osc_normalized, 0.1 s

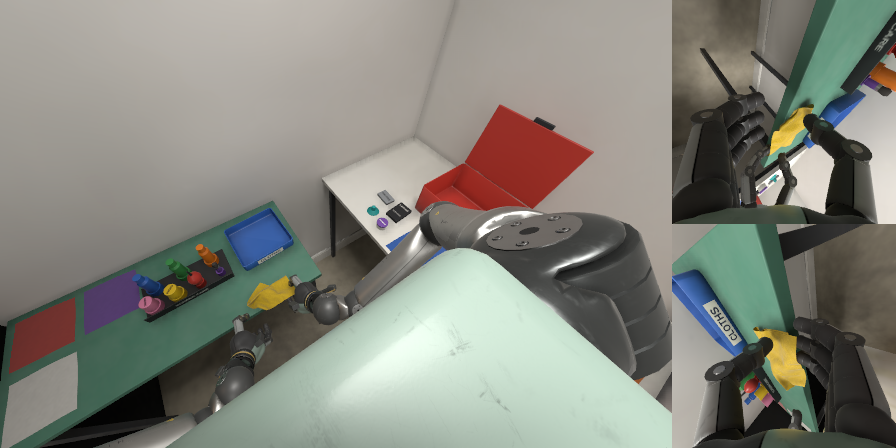R 428 -80 14, 67 17 -72, -74 17 -65, 24, tips 0 -22 145, 23 20 147, 0 20 146, -23 21 146. L 395 76 26, 67 -23 -71, 75 20 63, 45, tips 0 32 145, 23 -30 147, 0 -31 146, -23 -30 146. Base. Camera 114 -40 806, 48 -32 -82, -55 -83 0

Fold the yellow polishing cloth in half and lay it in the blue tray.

[-0.009, 0.001, 0.007, 0.000, 0.000, 0.000, 0.74, 0.000, 0.000, 0.000, 0.000, -0.010, 0.000, 0.000, -0.011, 0.000, 0.000, -0.012, 0.000, 0.000, -0.051, -0.031, 0.000, 0.000, 0.000, 0.27, 0.000, 0.000, 0.000, 0.000, 0.000, 0.000, 0.000, 0.000, 0.000, 0.000, 0.000, 0.000, 0.000, 0.000, 0.000]
